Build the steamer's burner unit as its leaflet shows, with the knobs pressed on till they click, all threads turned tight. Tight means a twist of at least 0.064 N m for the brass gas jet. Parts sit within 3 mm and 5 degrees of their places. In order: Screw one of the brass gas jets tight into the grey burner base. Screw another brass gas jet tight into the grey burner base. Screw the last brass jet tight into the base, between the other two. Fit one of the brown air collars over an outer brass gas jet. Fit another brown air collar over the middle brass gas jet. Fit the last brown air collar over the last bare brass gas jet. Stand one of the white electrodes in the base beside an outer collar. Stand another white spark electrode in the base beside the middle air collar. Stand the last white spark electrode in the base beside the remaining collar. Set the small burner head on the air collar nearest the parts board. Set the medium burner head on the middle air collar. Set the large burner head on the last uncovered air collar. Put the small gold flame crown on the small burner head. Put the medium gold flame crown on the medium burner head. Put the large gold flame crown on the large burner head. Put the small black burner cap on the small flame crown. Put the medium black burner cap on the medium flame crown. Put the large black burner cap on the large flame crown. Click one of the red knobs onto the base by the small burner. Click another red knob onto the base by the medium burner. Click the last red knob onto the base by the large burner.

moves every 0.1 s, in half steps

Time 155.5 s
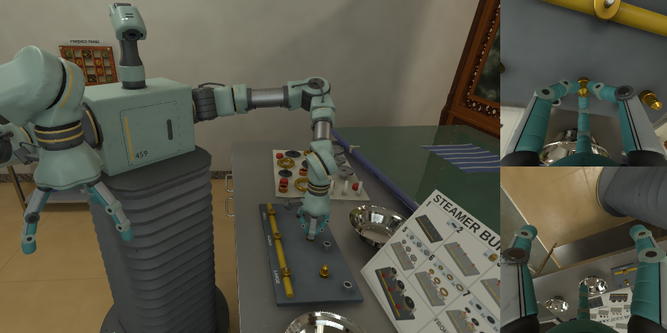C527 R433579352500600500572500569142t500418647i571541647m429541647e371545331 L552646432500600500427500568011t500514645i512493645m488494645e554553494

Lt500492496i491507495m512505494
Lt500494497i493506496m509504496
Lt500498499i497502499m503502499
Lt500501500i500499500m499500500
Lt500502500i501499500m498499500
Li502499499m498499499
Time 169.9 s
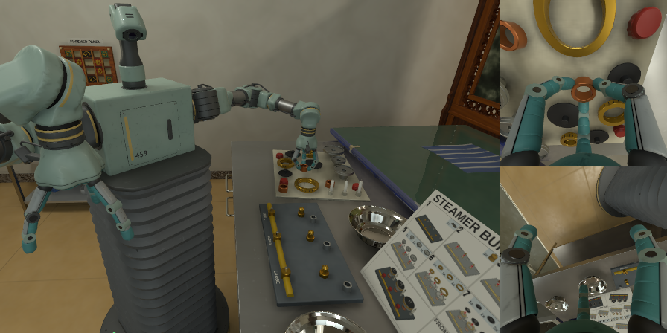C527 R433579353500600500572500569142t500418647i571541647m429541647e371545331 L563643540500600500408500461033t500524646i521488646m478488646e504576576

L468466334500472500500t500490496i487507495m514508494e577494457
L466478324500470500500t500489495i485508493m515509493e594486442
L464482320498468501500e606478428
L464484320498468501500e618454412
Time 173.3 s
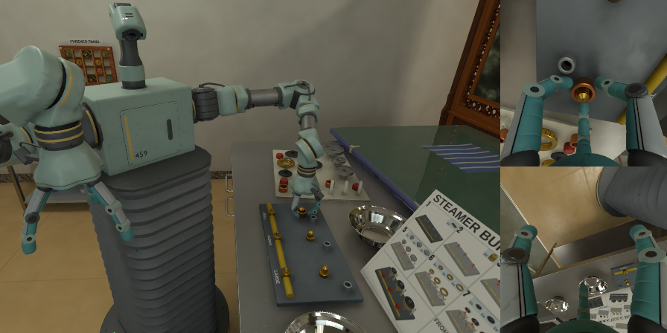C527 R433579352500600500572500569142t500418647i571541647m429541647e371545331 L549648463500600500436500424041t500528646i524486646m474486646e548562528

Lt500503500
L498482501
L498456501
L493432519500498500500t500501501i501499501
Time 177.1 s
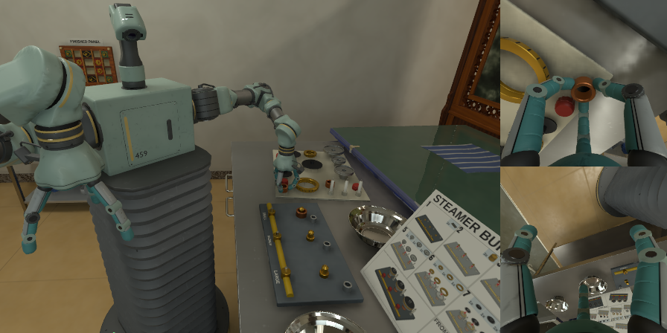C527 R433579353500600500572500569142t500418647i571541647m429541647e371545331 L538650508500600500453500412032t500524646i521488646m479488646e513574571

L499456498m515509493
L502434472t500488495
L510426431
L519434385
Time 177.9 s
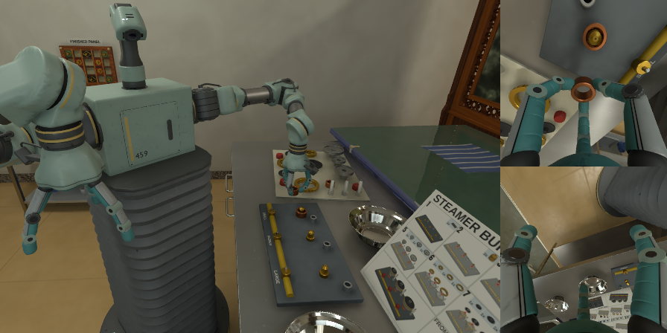C527 R433579352499600500572500569142t500418647i571541647m429541647e371545331 L544636477500600501453501412032t500524646i521488646m479488646e537564549

L526474324498500501500e597446322
L527474326e578450318
L526476331
L525484342i486510493
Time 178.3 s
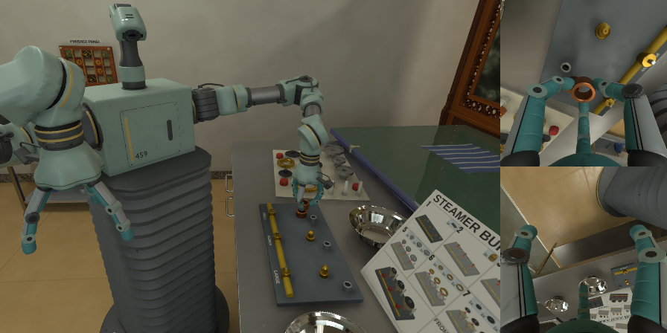C527 R433579352500600500572500569142t500418647i571541647m429541647e371545331 L549633450500600501453501412032t500524646i521488646m479488646e550556521

L521494362
L516508393
L510520427
L505524458
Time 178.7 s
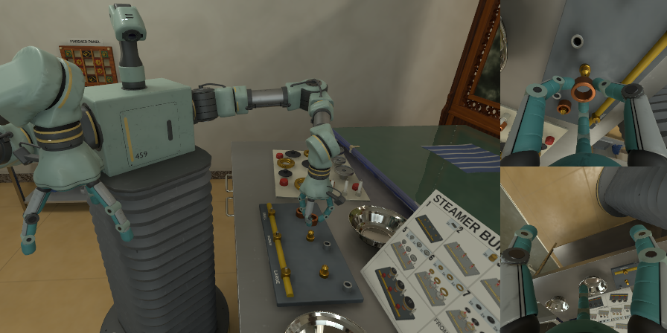C527 R433579352500600500572500569142t500418647i571541647m429541647e371545331 L551634433500600501453500412032t500524646i521488646m479488646e554555502

hold
hold
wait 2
L498498501
hold
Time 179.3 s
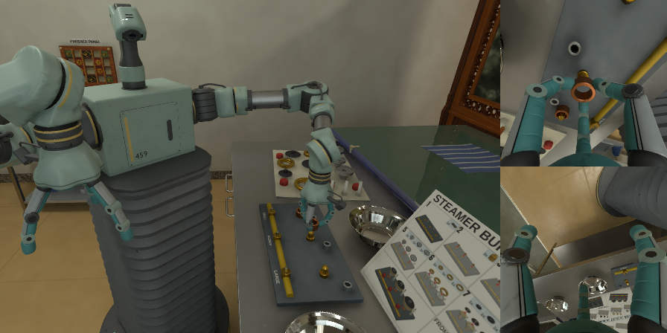C527 R432579352500600500572500569142t500418647i571541647m429541647e371545331 L551636432500600500453500412032t500524646i521488646m479488646e554557499

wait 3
L499498503
hold
hold
L499518503
L499536503
L499550503
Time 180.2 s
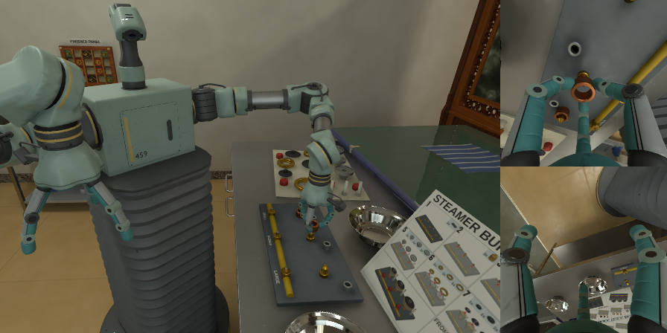C527 R432579352500600500572500569142t500418647i571541647m429541647e371545331 L552639432500600500453500412032t500524646i521488646m479488646e555558499

L499550503
L498544501
L498536501
L498524501
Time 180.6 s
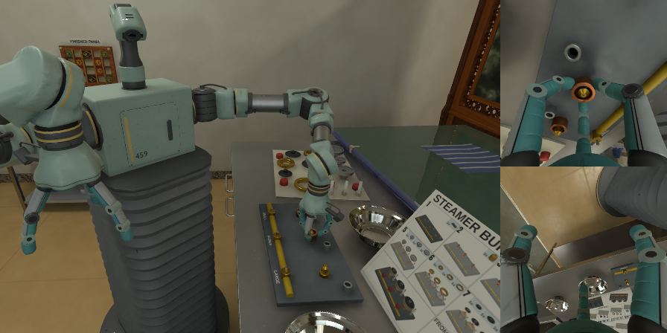C527 R433579352500600500572500569142t500418647i571541647m429541647e371545331 L552646432500600500453500412032t500524646i521488646m479488646e555562498

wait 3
Lt500491496i489507495m511507495
Lt500497499i496503499m504503499
Lt500501500i501500500m499500500
Lt500502500i502499500m498499500
Lt500503500i503498500m497498500
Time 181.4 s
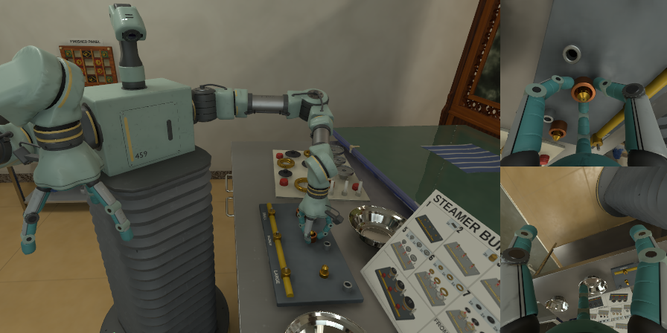C527 R432579352500600500572500569142t500418647i571541647m429541647e371545331 L552648432500600500453500412036t500526646i523487646m478487646e555563498

Lt500504500i503498500m497498500
Lt500505500i504497500m496498500
Li503498500m497498500
hold
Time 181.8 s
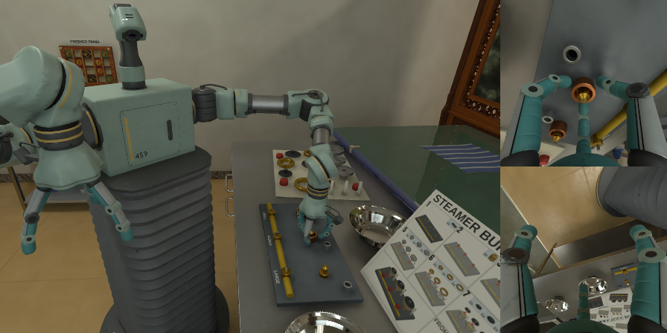C527 R432579352500600500572500569142t500418647i571541647m429541647e371545331 L552648432500600500453500412046t500531646i527485646m473485646e555563498

Lt500501500
L498492501m499500500
L498470501
L500440504
L506406522
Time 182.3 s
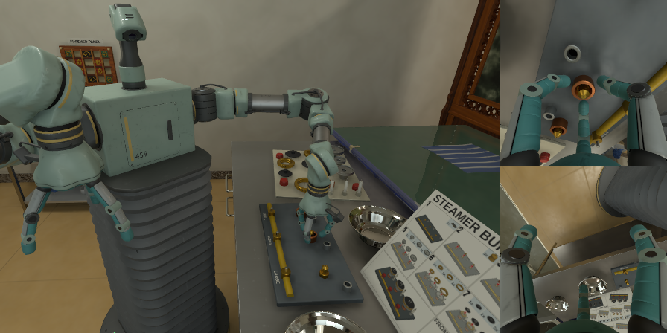C527 R433579352500600500572500569142t500418647i571541647m429541647e371545331 L552646432500600500453500412047t500532646i527484646m473484646e555562498

L515388546500502500500
L533402588
L548432626500504500500
L561464653500504500500
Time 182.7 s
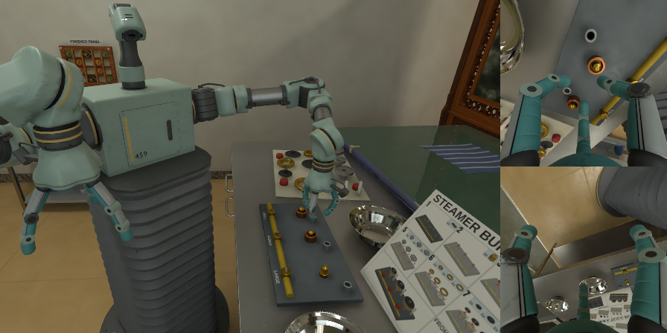C527 R432579352500600501572500569142t500418647i571541647m429541647e371545331 L556630442500600500452500412047t500532646i527484646m472484646e553555511

L566482664500506500500
L568490669500506500500
L567494670502506499500
L567494670502506499500
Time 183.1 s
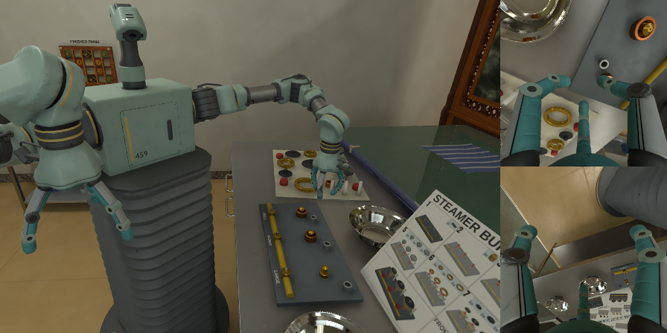C527 R433579353500600500572500569142t500418647i571541647m429541647e371545331 L567628468500600499449499414047t500532646i527484646m472484646e545558535

L567494670502506499500
L567494670503506501500
L566496668502506499500
L564504664502506499500
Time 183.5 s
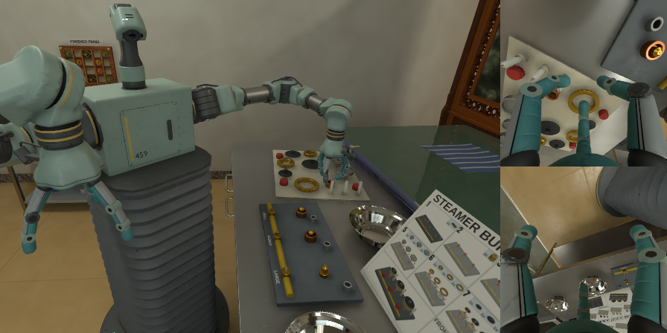C527 R433579353500600500572500569142t500418647i571541647m429541647e371545331 L578627494500600499447499416047t500532646i527484646m472484646e536564551

L559516654502506499500
L548538626
L533558593502504499500
L520564557
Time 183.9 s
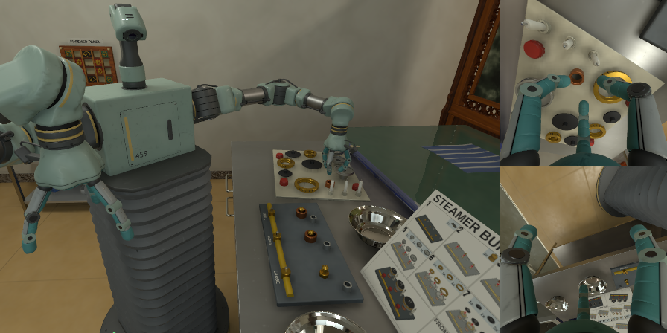C527 R433579353500600500572500569142t500418647i571541647m429541647e371545331 L587632515500600499444499417047t500532646i527484646m472484646e530567557

L509556529
L501536513
hold
hold
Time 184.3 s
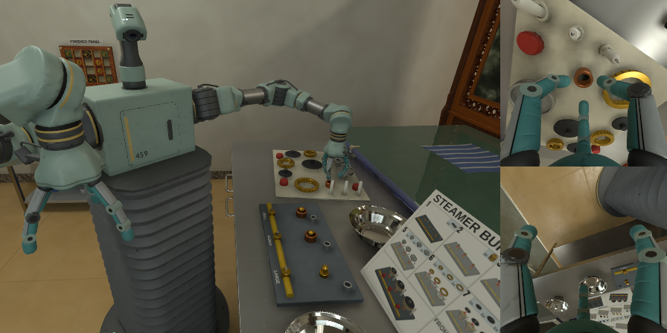C527 R433579353500600500572500569142t500418647i571541647m429541647e371545331 L588640519500600500444500417047t500532646i527484646m472484646e530567557

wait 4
L497496499
L496496497
hold
hold
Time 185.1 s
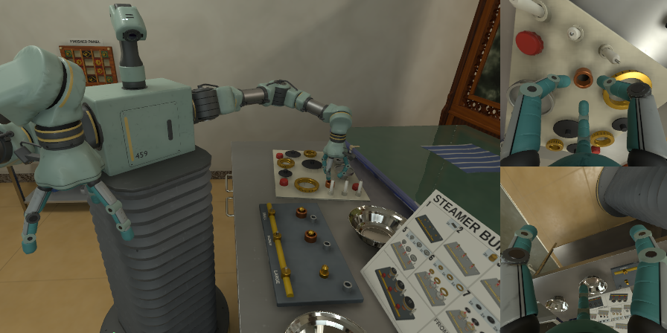C527 R433579353500600500572500569142t500418647i571541647m429541647e371545331 L588640518500600500444500417047t500532646i527484646m472484646e530567557

hold
hold
L498518501
L498540501
L498554501
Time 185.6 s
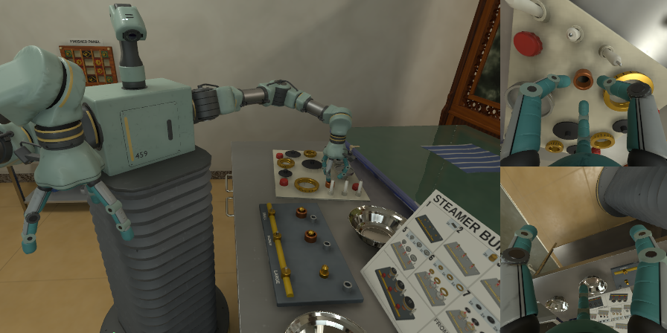C527 R433579353500600500572500569142t500418647i571541647m429541647e371545331 L588643518500600500444500417047t500532646i527484646m472484646e531567556

L498552501
L498536501
hold
hold
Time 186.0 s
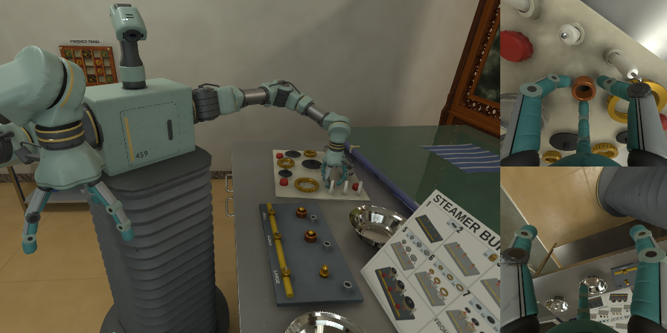C527 R433579353500600500572500569142t500418647i571541647m429541647e371545331 L588650518500600500444500417047t500532646i527484646m472484646e532567555

hold
hold
Lt500497500i497502500m503502500
Lt500496500i496502500m504502500
Lt500496500m504502500
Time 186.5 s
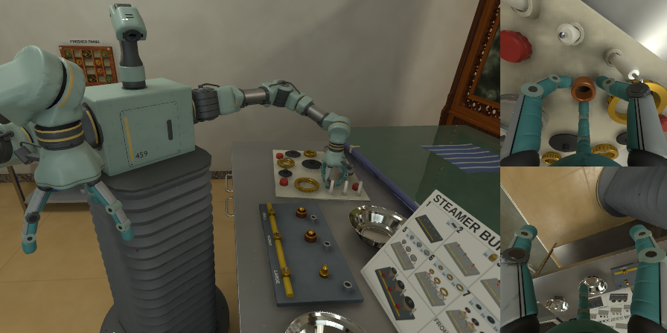C527 R433579353500600500572500569142t500418647i571541647m429541647e371545331 L588650518500600500444500417043t500529646i526485646m474486646e532567555

Lt500496500i496502500m504502500
Lt500496500i496502500m504502500
Lt500496500i496502500m504502500
Lt500499500i498501499m503502499
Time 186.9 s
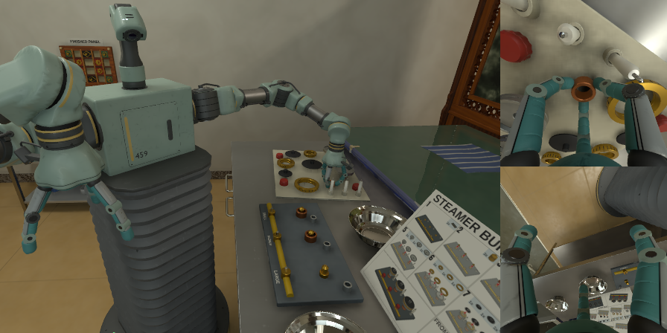C527 R433579353500600500572500569142t500418647i571541647m429541647e371545331 L588650519500600500444500417035t500525647i522487646m478487647e532567555

Lt500496498i493504497m507504497
Lt500492497i489506495m512507495
Lt500492496i489506495
L497492499t500492497m512506495
L497470499i489506495
L497440499
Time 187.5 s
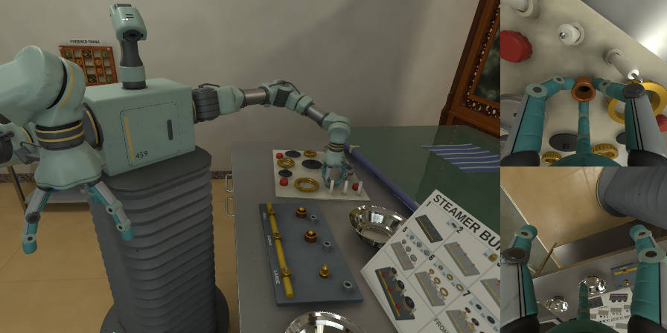C527 R433579353500600500572500569142t500418647i571541647m429541647e371545331 L588650518500600500444500417032t500524646i521488646m479488646e532567555

L496404497
L493378490
L486370460t500491496i487507494m513507493
L478380424t500489496i485507494m515508493
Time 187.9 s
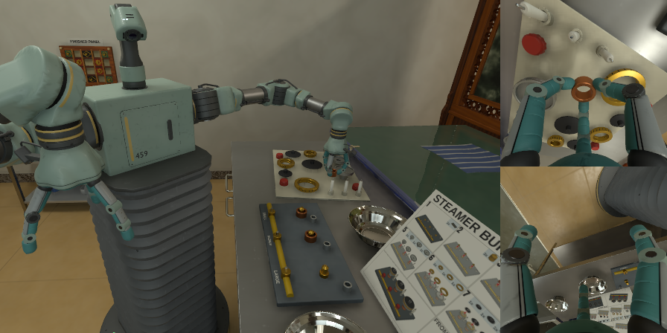C527 R433579353500600500572500569142t500418647i571541647m429541647e371545331 L588634517500600500444500417032t500524646i521488646m479488646e530567557

L468418385i485507493
L460456358
L455488342
L452504337
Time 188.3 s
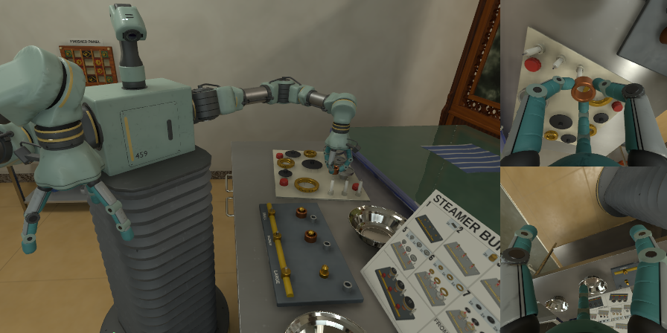C527 R433579352500600500572500569142t500418647i571541647m429541647e371545331 L583624497501600500444501417032t500524646i521488646m479488646e536564550

L451510335e562474402
L449514336e563474391
L451512335
L451514335
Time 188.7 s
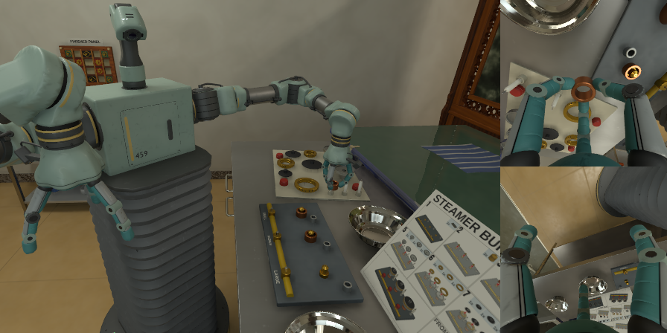C527 R433579353500600500572500569142t500418647i571541647m429541647e371545331 L576627472500600501444501417032t500524646i521488646m479488646e545560535

L451514335
L451514335
L451514335
L451514335
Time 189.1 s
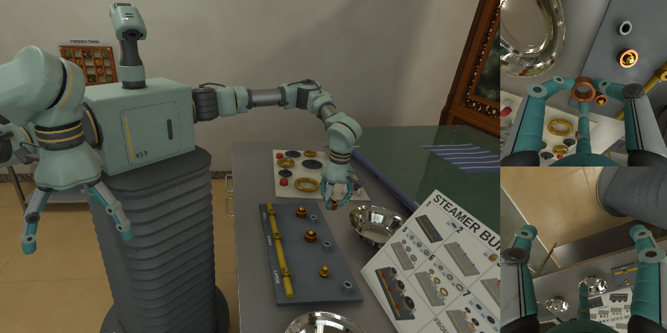C527 R433579352500600500572500569142t500418647i571541647m429541647e371545331 L569629446500600501444501417032t500524646i521488646m479488646e553559514

L451514335
L452514337
L454514341
L455514349
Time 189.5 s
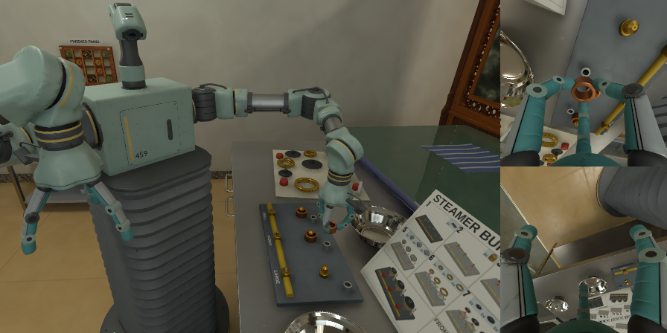C527 R433579352500600500572500569142t500418647i571541647m429541647e371545331 L562632420500600501444501417032t500524646i521488646m479488646e555560489

L459512365
L463512385
L474512411
L481512436
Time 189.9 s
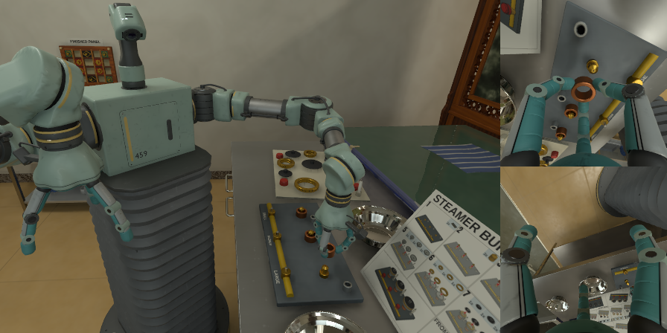C527 R432579352500600500572500569142t500418647i571541647m429541647e371545331 L556635400500600501444501417032t500524646i521488646m479488646e551562470

L488508461
hold
hold
hold
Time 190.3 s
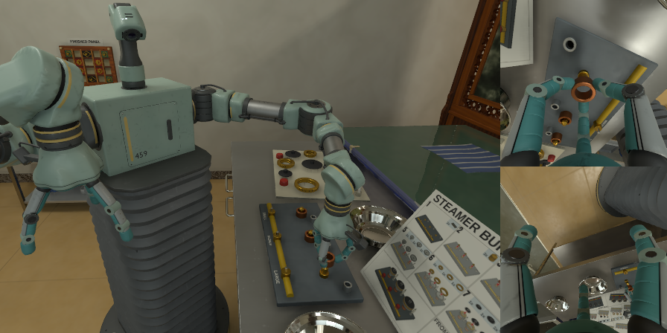C527 R432579352500600500572500569142t500418647i571541647m429541647e370545331 L554636395500600500444500417032t500524646i521488646m479488646e550564465

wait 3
L500498504
hold
hold
L498518505
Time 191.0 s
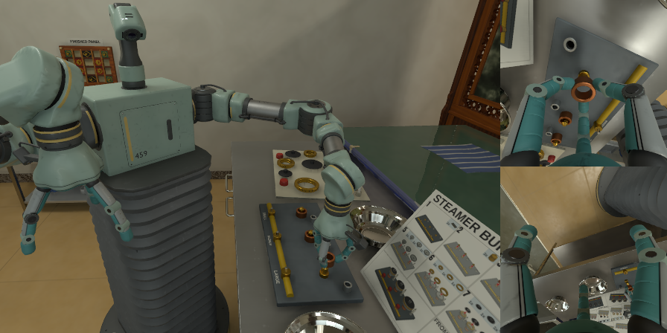C527 R432579352500600501572500569142t500418647i571541647m429541647e370545331 L555636395500600500444500417032t500524646i521488646m479488646e550564465

L498536505
L497550504
L499550503
L498544501
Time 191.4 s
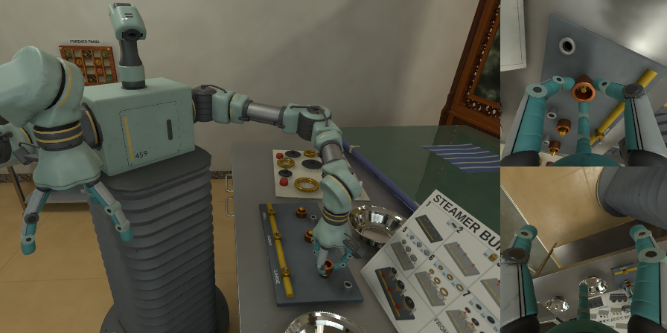C527 R432579352500600500572500569142t500418647i571541647m429541647e370545331 L554643396500600500444500417032t500524646i521488646m479488646e550568465

L499538503
L499524503
hold
L499502503
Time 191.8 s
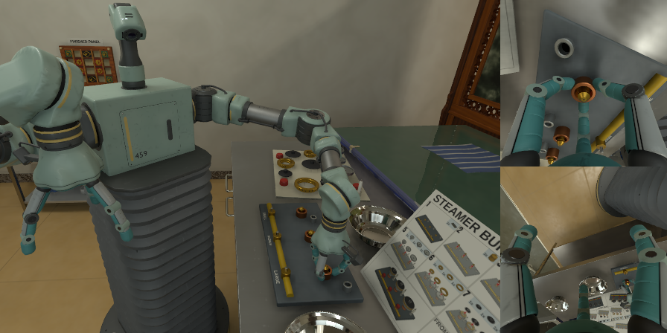C527 R432579352500600501572500569142t500418647i571541647m429541647e370545331 L554648396500600500444500417032t500524646i521488646m479488646e549571464

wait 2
Lt500495498i492504497m507504497
Lt500501500i499500500m501500500
Lt500502500i501499500m499499500
Lt500503500i502499500m498499500
Lt500503500i503498500m497498500
Lt500504500i504497500m496497500
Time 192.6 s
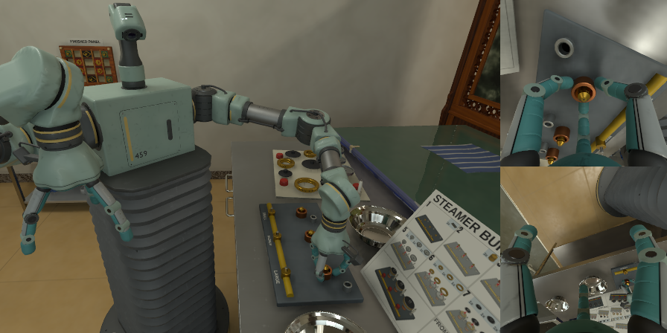C527 R432579352500600501572500569142t500418647i571541647m429541647e370545331 L554648396500600500444500417038t500527646i523487646m476487646e549571464

Lt500504500m496498500
Li503498500
hold
L499498503
L499488503t500501501
L499470503
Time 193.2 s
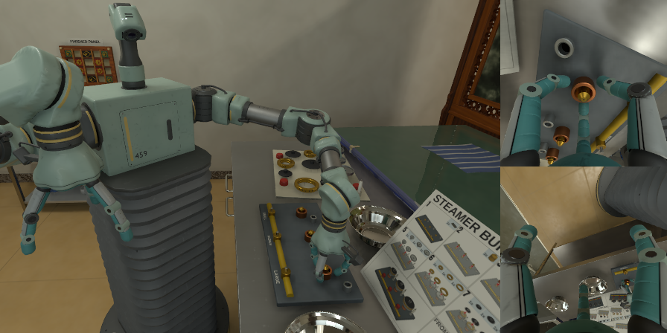C527 R432579352500600500572500569142t500418647i571541647m429541647e370545331 L554648396500600500444500417047t500531646i527484646m473485646e549571464

L499454503
L499450503
L499460503
L499474503
